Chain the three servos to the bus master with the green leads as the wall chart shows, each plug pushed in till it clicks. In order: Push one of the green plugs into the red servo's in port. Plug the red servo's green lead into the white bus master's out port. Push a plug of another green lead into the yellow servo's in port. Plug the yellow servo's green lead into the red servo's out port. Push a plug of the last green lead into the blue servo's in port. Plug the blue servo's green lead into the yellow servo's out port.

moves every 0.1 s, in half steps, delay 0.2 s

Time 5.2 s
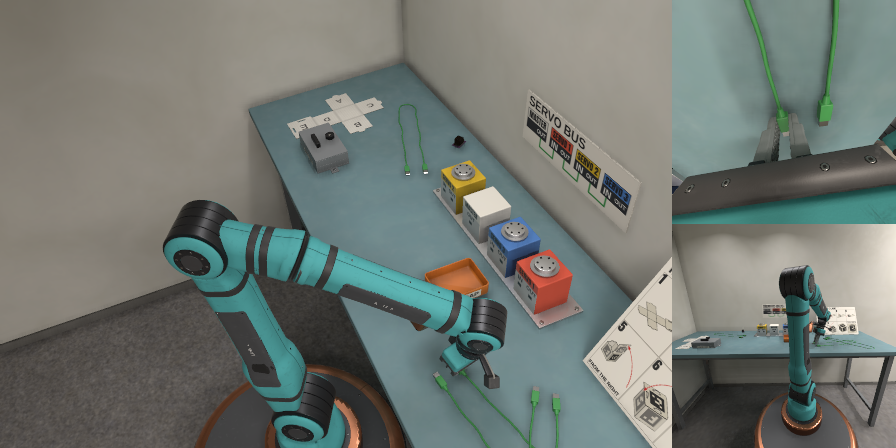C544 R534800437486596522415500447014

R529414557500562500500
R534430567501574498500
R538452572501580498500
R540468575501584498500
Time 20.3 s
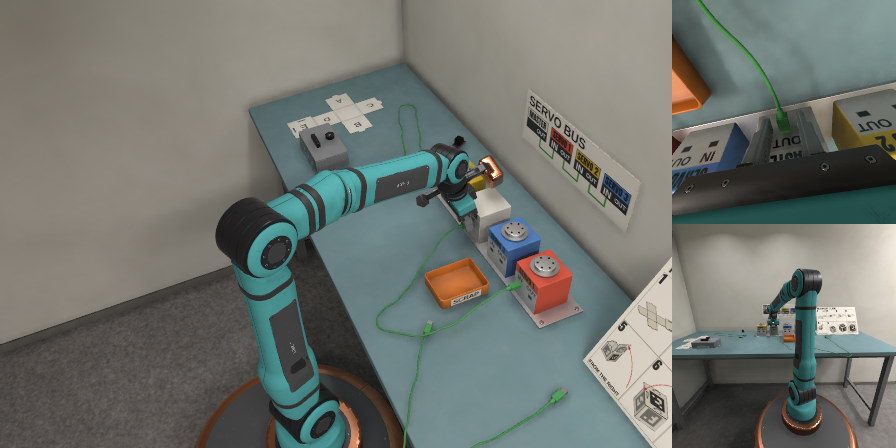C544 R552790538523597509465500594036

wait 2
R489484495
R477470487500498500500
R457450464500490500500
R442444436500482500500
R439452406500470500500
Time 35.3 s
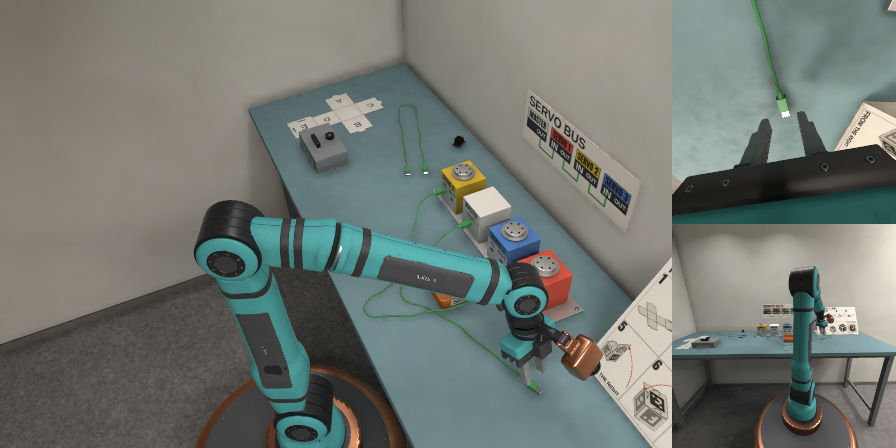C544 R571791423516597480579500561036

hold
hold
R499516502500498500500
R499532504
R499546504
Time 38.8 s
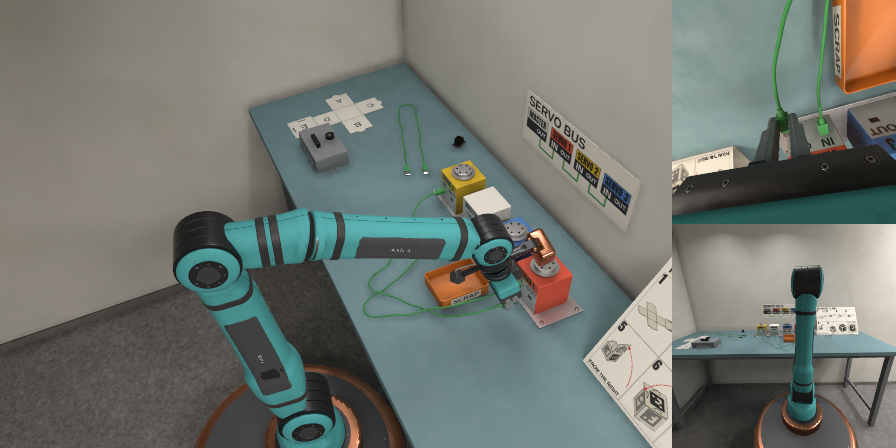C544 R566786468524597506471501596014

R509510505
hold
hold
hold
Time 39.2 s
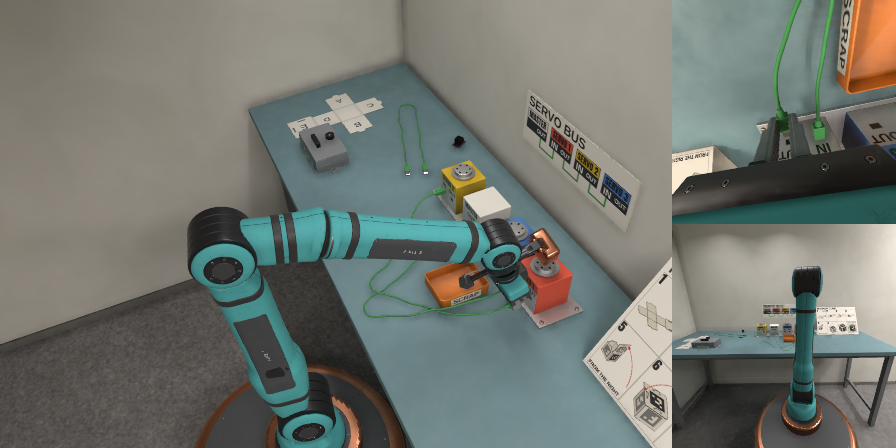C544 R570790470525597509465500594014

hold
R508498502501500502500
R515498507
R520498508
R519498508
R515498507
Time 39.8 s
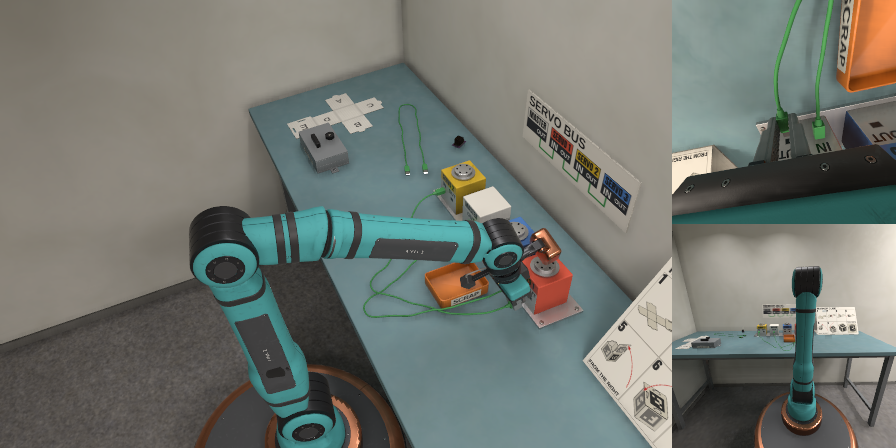C544 R571790470524597509465500594014

R513496506
R513498506
R513498504
R515498505
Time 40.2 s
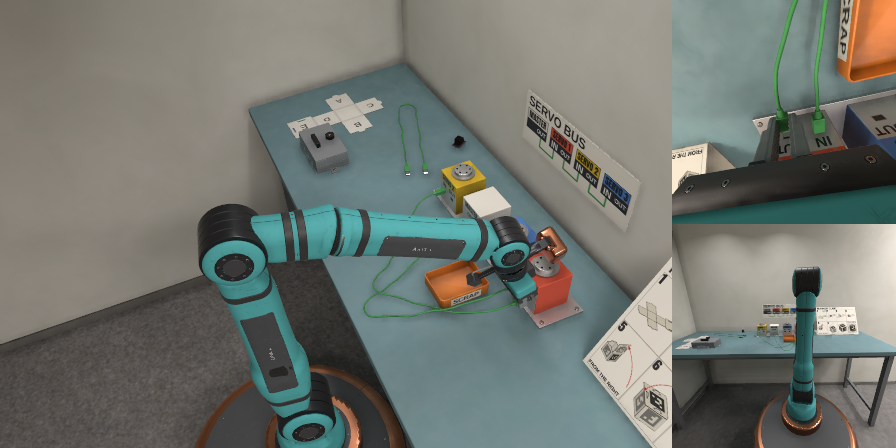C544 R574791472523597509465500594014

R517498507
R517498507
R515498507
hold
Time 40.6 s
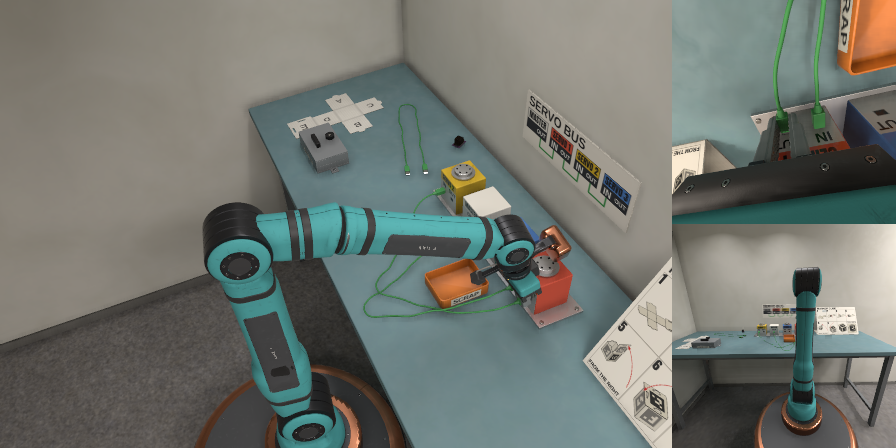C544 R576791472523597509465500594014

hold
R502498501
R498498499
hold
hold
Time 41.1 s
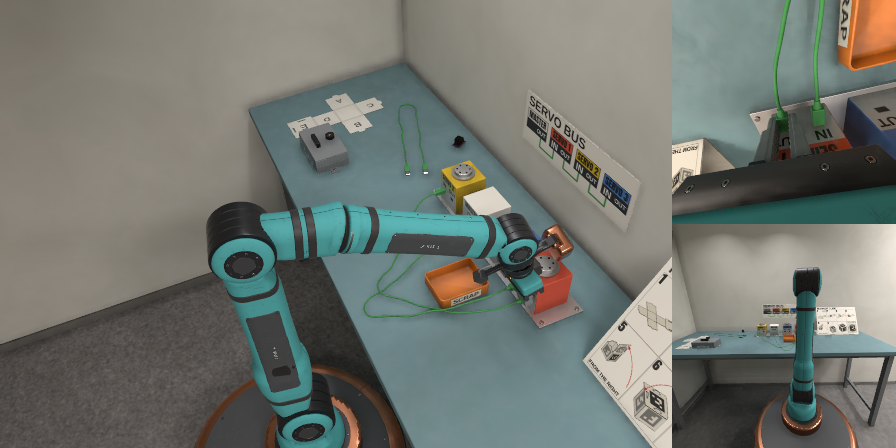C544 R577790473522597509465500594014

R498498499
hold
hold
R498498499500500500522
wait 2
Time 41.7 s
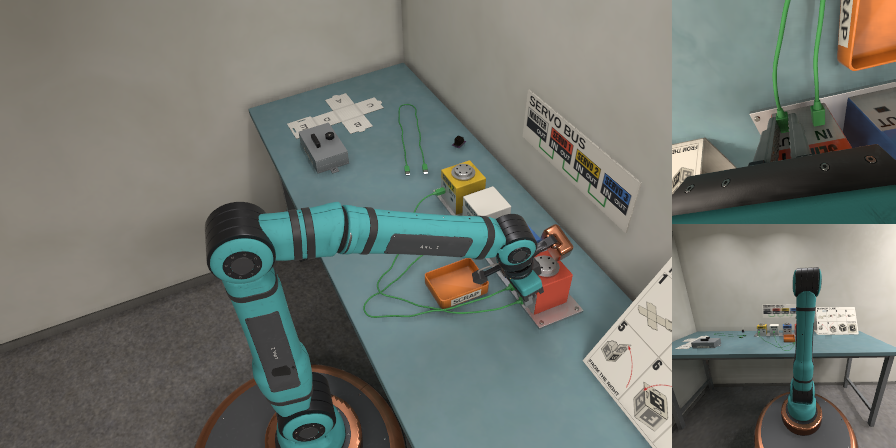C544 R577791473523597509465500594014

hold
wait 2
R489486496500502500500
R478472497500504500500
R457452512501514498500
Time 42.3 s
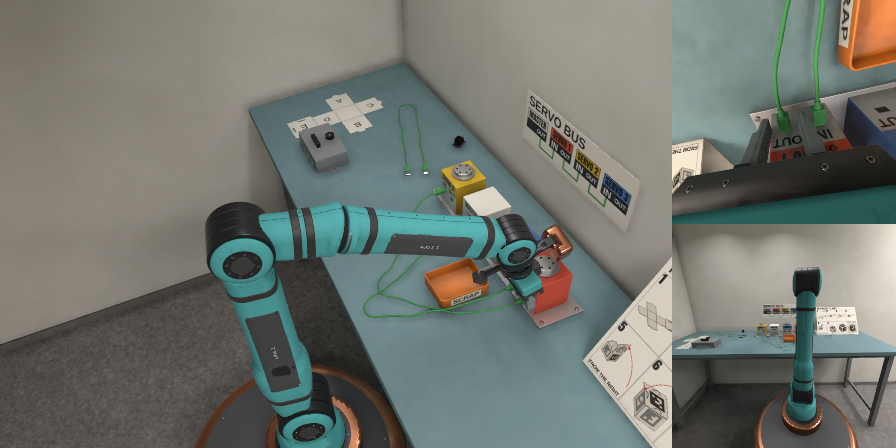C544 R577791473523597509465500594036

R439442534501524498500
R433450569498536499500
R436468600500544500500
R442486620500546500500
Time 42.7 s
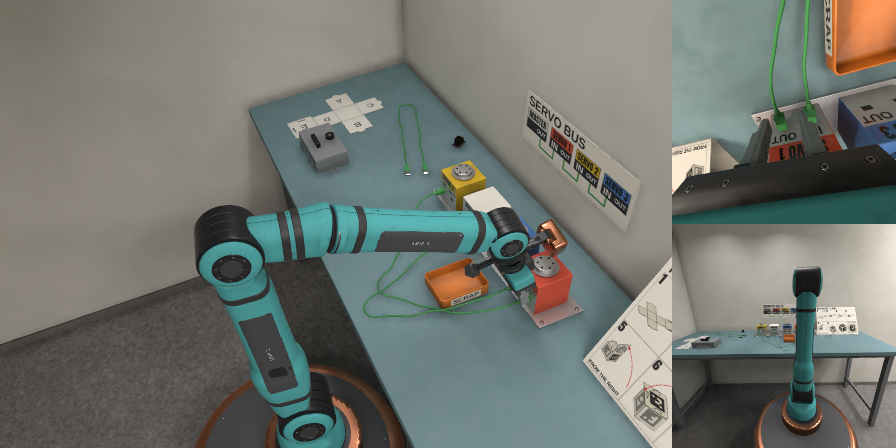C544 R572785474524597508471500596036

R446496630500548500500
R445498632500548500500
R447498632500548500500
R447498632502548501500
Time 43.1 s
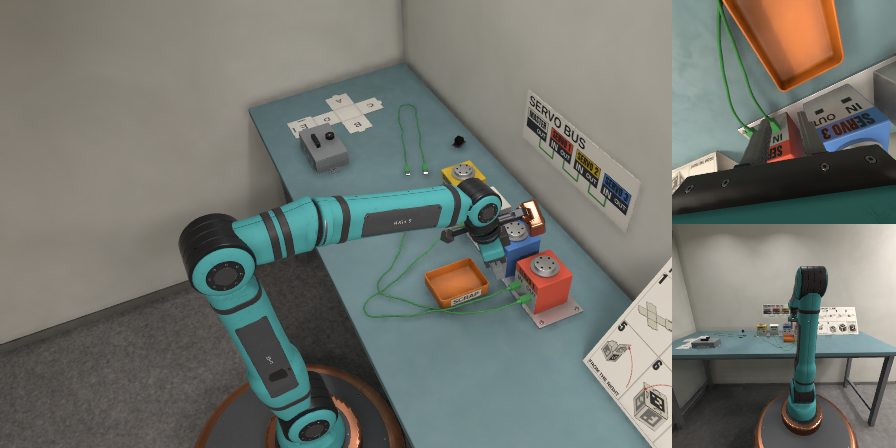C544 R562781491526597501495500600036

R445498632502548501500
R445500632502548501500
R444498634502548501500
R445500632500548500500
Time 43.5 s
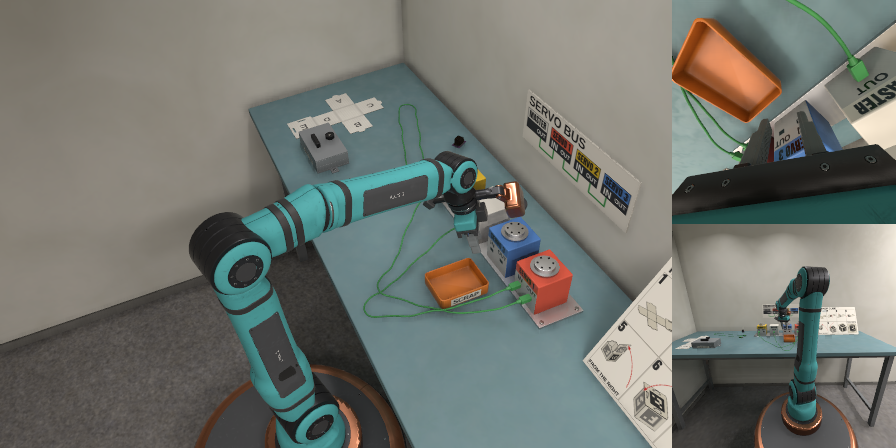C544 R554781512525597494522500598036

R444498634499548502500
R445500632499548502500
R446498634501548502500
R445500632502548501500
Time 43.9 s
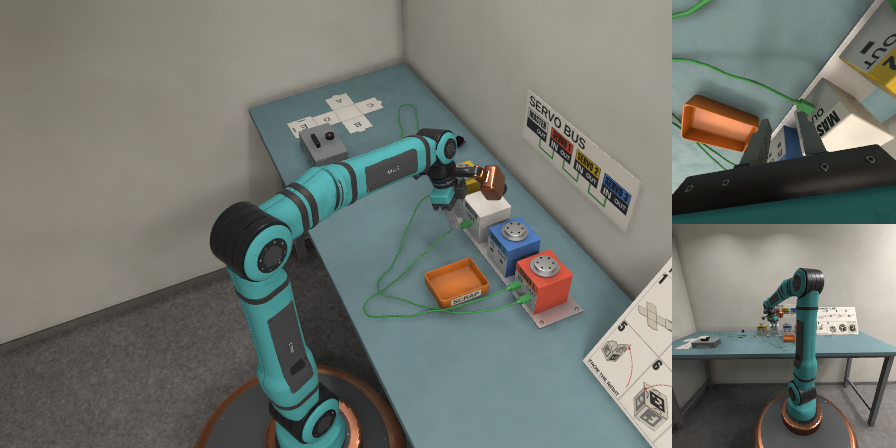C544 R545781534523596487547500588036

R444500634502548501500
R445500632501548502500
R445500632501548502500
R449498633499550502500
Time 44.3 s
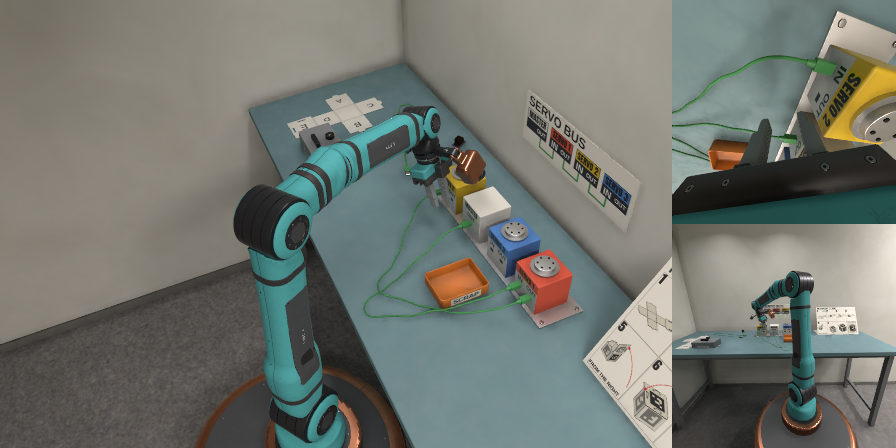C544 R537781555519596482569500572036

R450498635499550502500
R456498637499550502500
R460502636501548502500
R465512634502550501500
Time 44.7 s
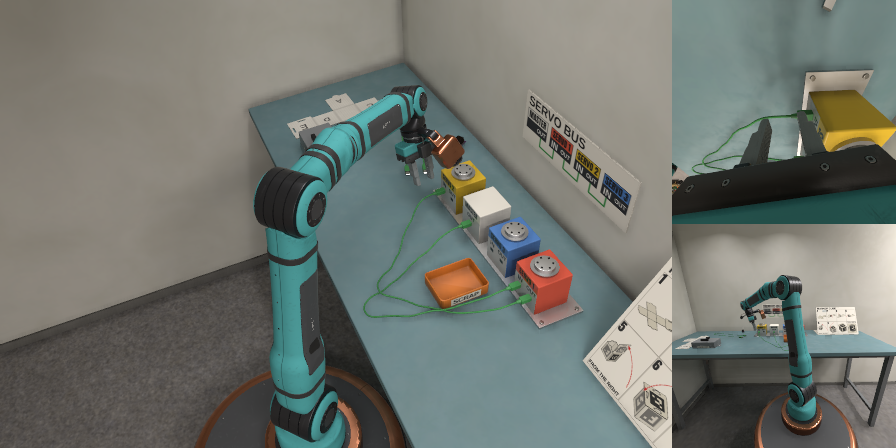C544 R528781577514596477586500551036

R469526629502550501500
R474540611502548501500
R479550590501544502500
R486546560501534502500
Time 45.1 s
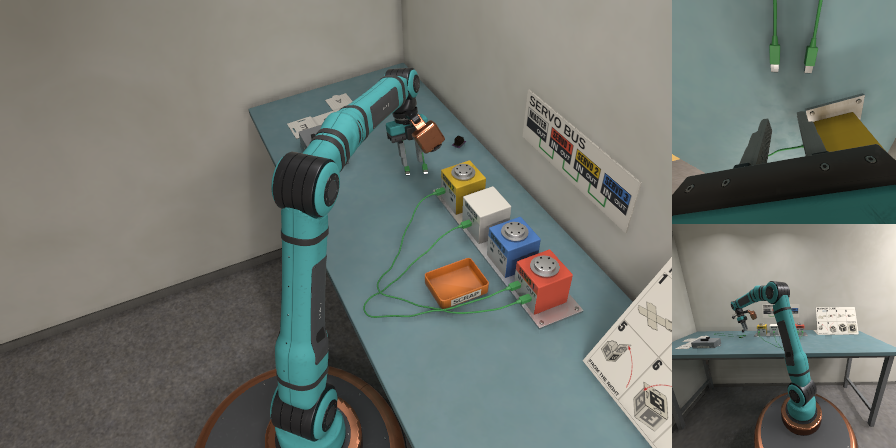C544 R522783599507596475597499525036

R491536537499524502500
R494520519
hold
hold
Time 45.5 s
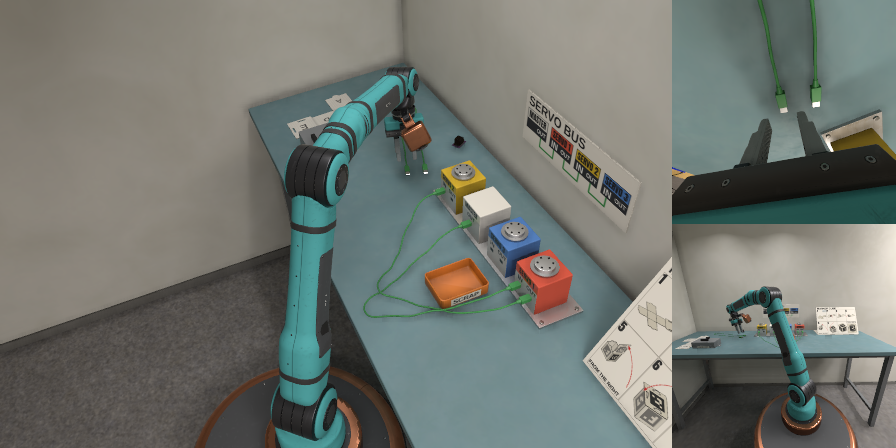C544 R519790611501596474600500504036

R499496498502500501500
hold
hold
R502514499
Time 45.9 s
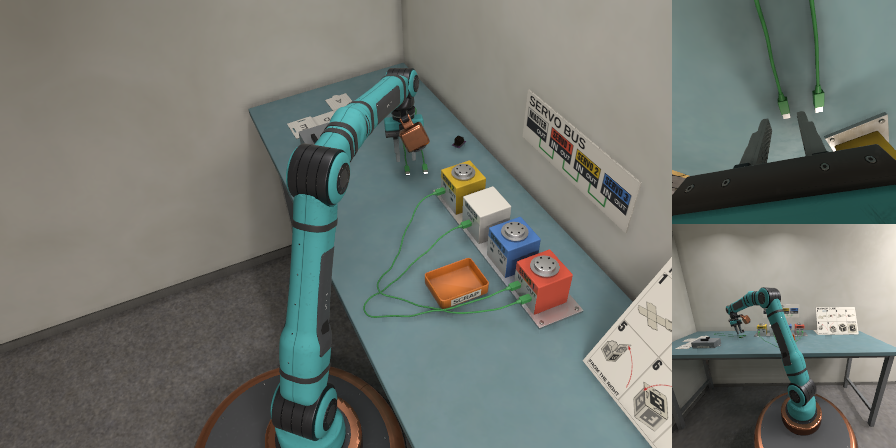C544 R519792612500596473600500502036

R505532497
R505546497500502500500
R503544497
R501536498
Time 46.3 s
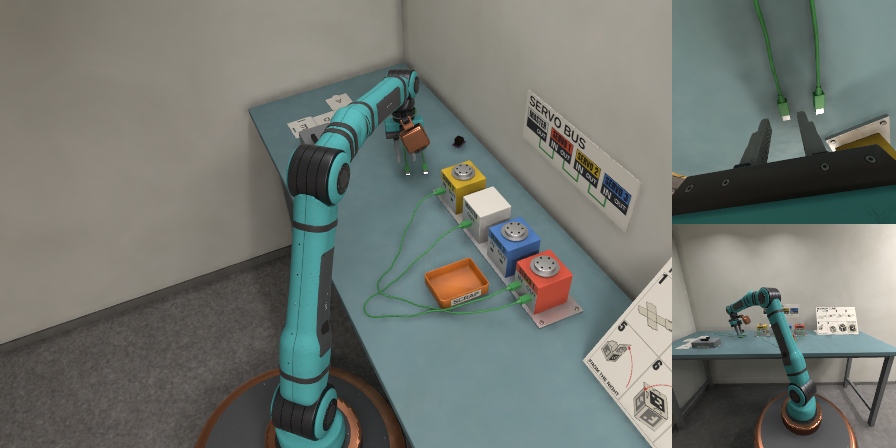C544 R519794612500597474600500502036

R499526498
R499514498
R499506498
hold
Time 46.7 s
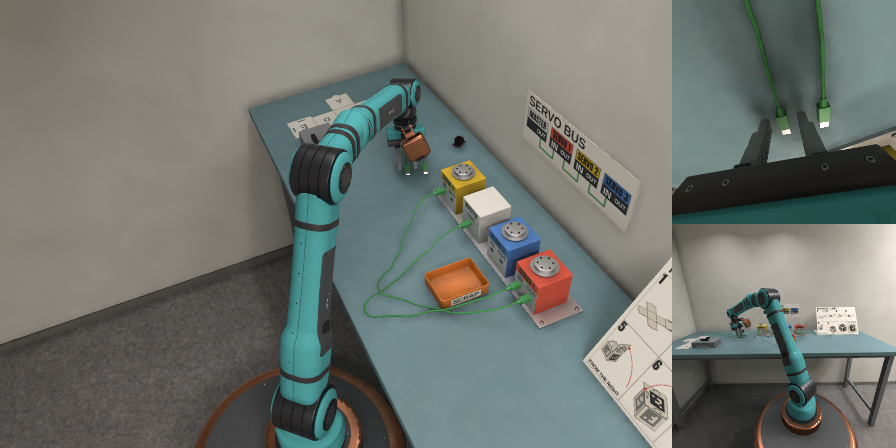C544 R520800612500597474600500501036

hold
R499498498501500498464
hold
hold
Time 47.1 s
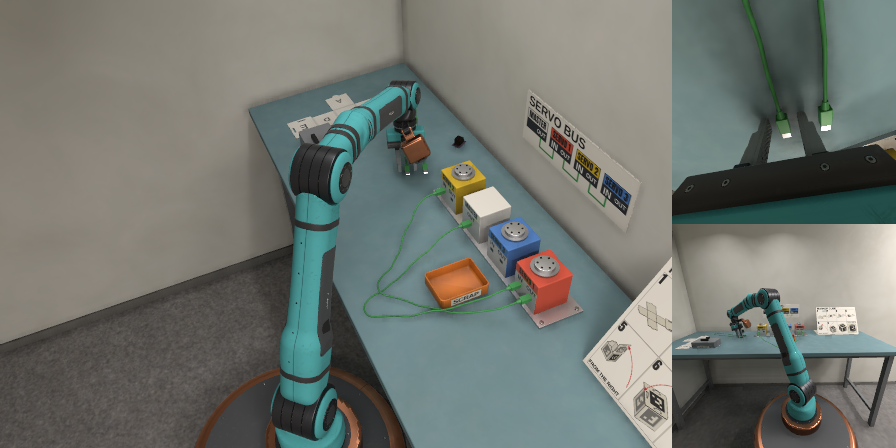C544 R520802612500597474600500501036

hold
R501496498
hold
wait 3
R499496496
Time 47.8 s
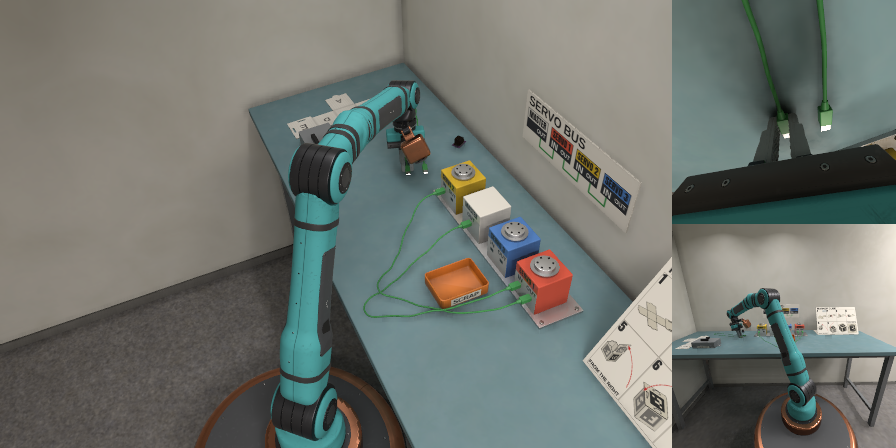C544 R520802612501597474600500501014

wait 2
R499480491500494500500
R498460487500488500500
R493428469500476500500
R488408450500464500500
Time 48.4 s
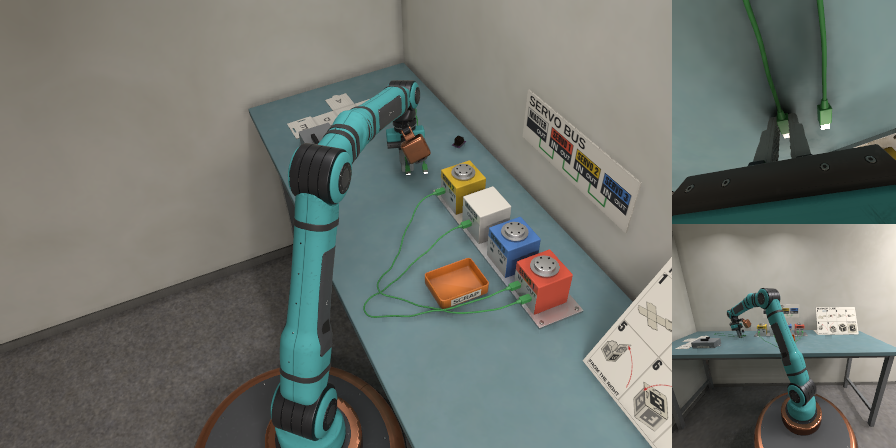C544 R520801612501597474600500502014

R479406418500452500500
R472422393500446500500
R468448373500444500500
R464468364500444500500
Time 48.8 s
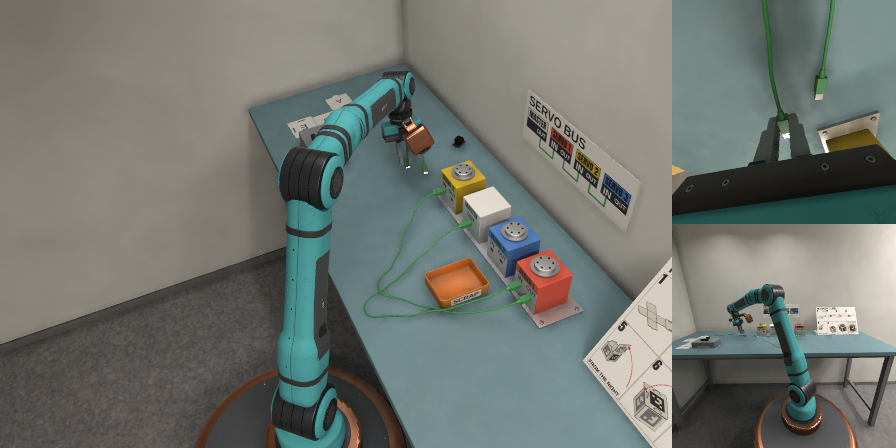C544 R518788603506597475598500522014

R462482359500444500500
R460488358500446500500
R460490358500446500500
R464492357500446500500
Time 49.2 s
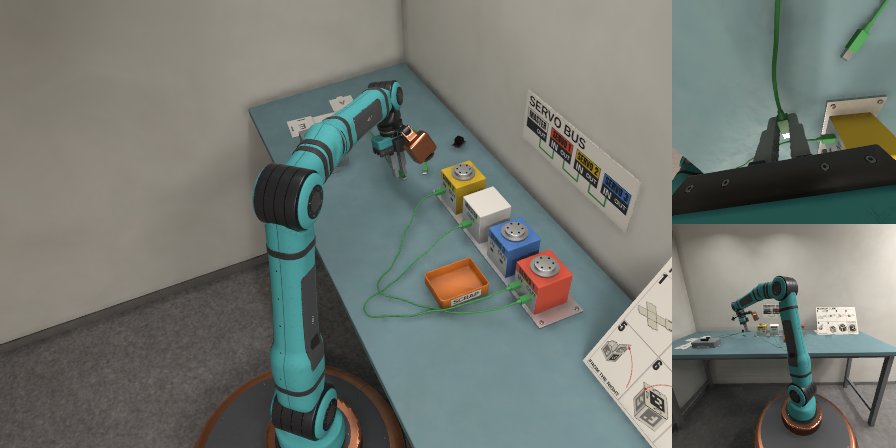C544 R512783582513597478586500551014

R475492356500444500500
R491492357500442500500
R519492362500442500500
R547494368500442500500
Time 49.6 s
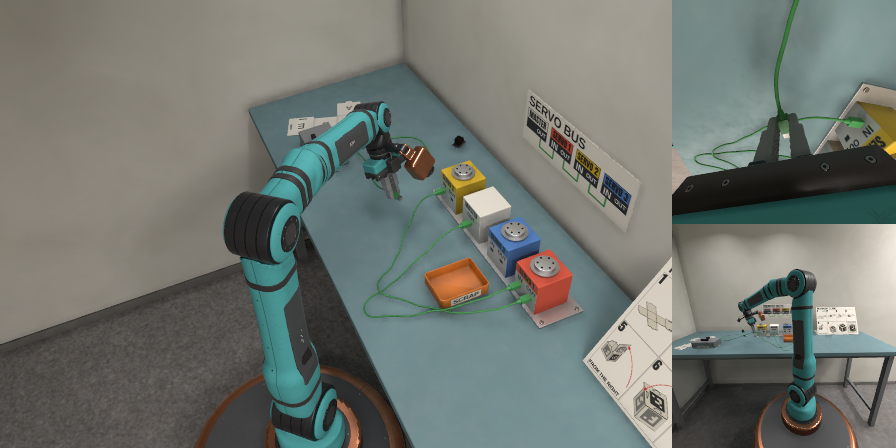C544 R507782559519597483566500575014

R573496378501442498500
R590496385501444498500
R600496391499444498500
R604496394499446498500
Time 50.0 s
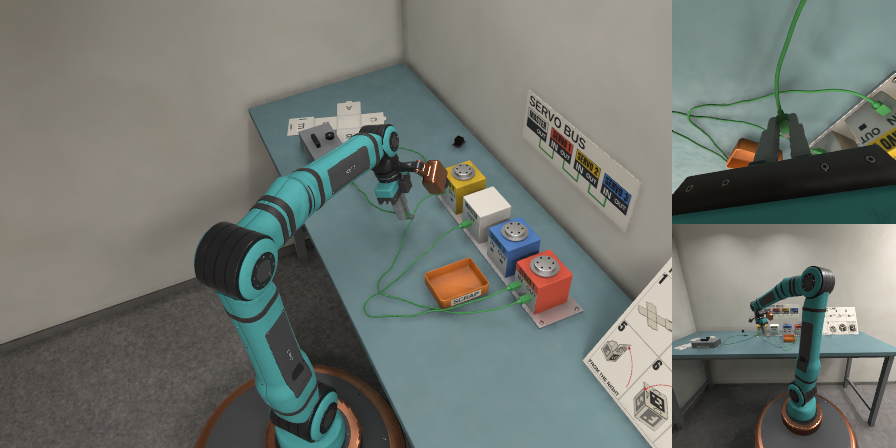C544 R514781539523597491538500592014

R605498396499446498500
R604498398501446496500
R609506404501444496500
R610518414501444498500
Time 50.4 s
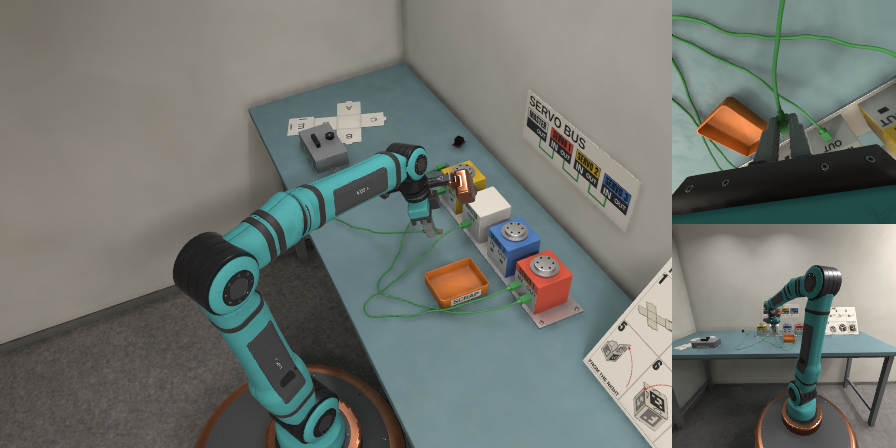C544 R531781522525597498508500600014

R602534441501448498500
R587544468501454498500
R563544492499466498500
R543534503499478498500
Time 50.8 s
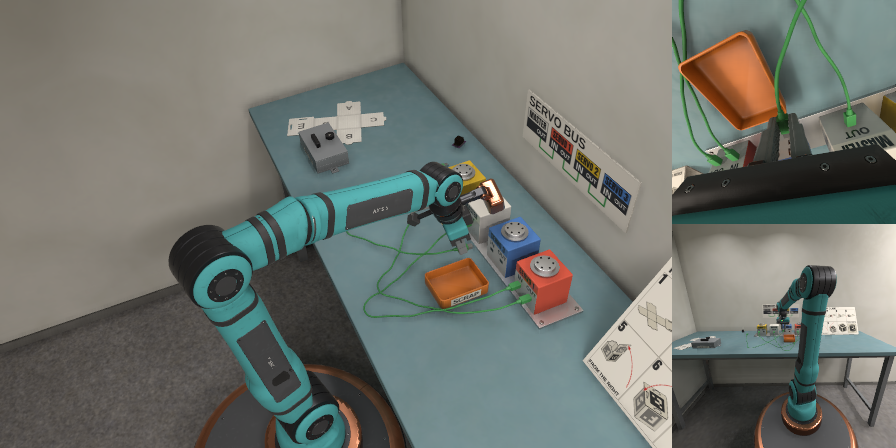C544 R548785509525597506478500597014

R522520505
hold
R502500501502498501500
hold
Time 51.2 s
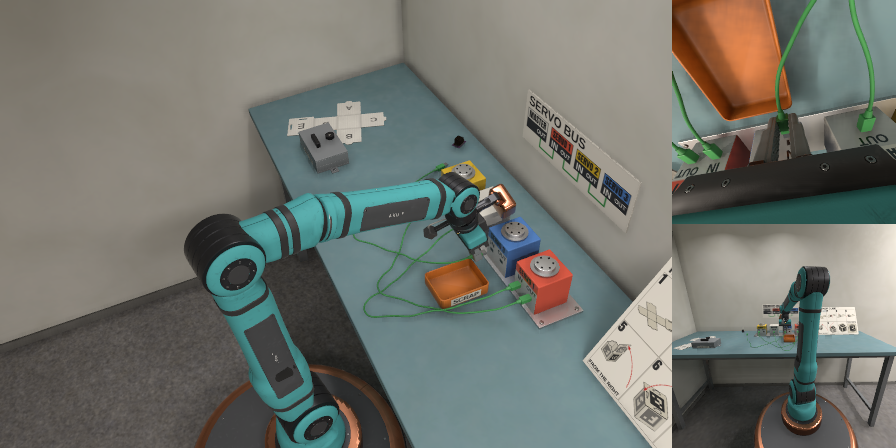C544 R555790509525597509465501594014

hold
R498498499500500500500
hold
R500498500
R508498502
R515500505
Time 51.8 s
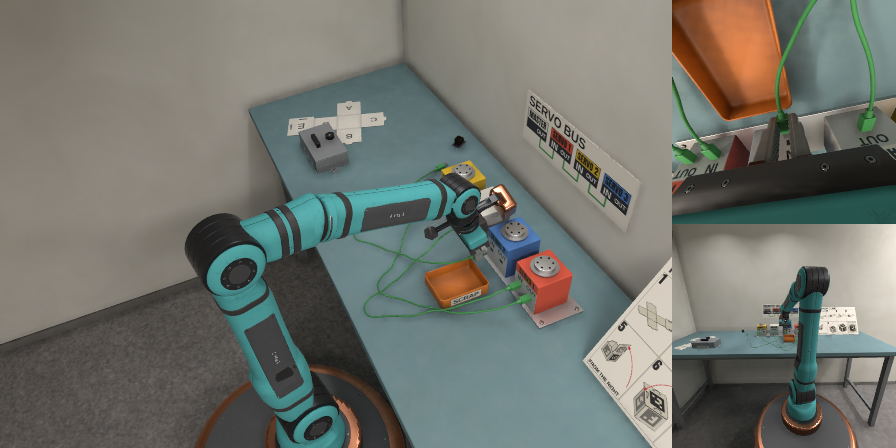C544 R555790509524597509465500594014

R517500505
R517500505
R513498504
R513496506
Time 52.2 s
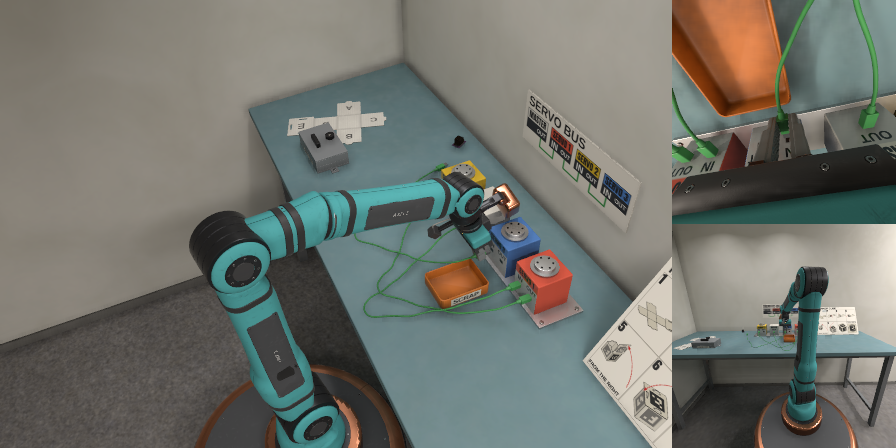C544 R557791510524597509465500594014

R513496506
R515496507
R517498505
R517498505
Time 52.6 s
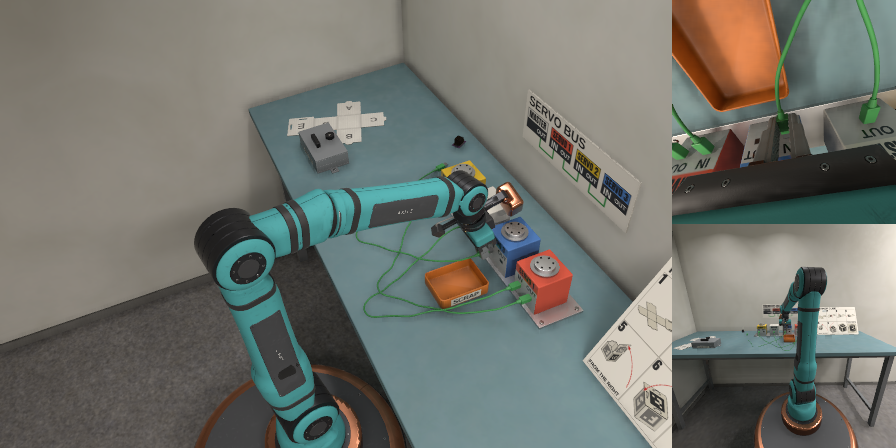C544 R559791511524597509465500594014

R516498503
R516498503
hold
hold
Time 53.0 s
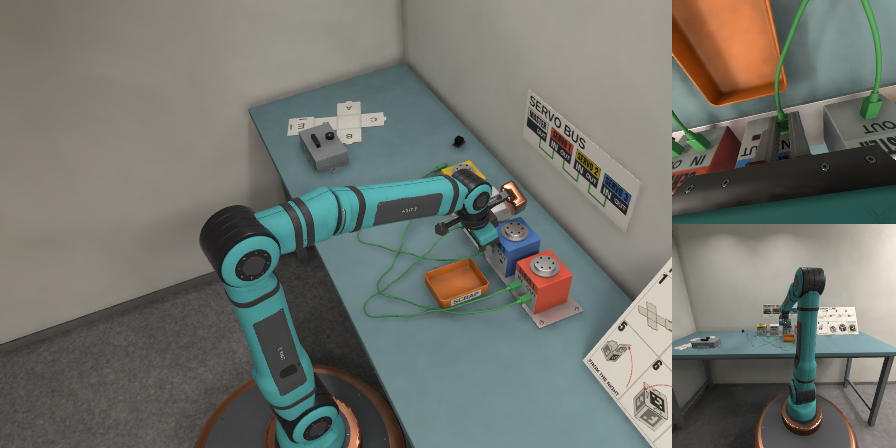C544 R561791512523597509465500594014

R502498499
R499498498
hold
hold
hold
